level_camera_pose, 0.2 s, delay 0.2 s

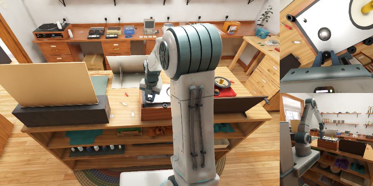R 58 571 525, 0 100 2, 93 0 -37, 28. Base. Head -3 45. Camera 736, 0 71 71, 100 0 0
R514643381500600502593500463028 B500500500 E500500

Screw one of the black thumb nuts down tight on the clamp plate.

R515643380500600501520501402000
